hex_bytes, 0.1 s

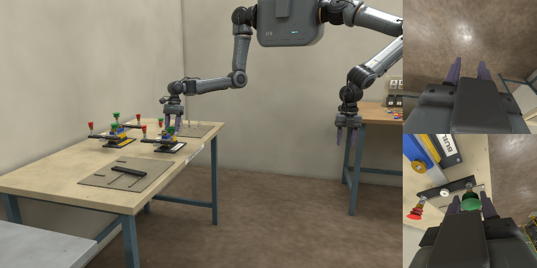R -163 399 1495, -12 96 -25, 90 0 -44, 48. L 601 407 1215, 0 100 0, -96 0 29, 41. Base. Camera 544, -1 28 96, 100 3 0

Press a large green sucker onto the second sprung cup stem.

7FD8067E68008008009D58008008008008008008FF800800800
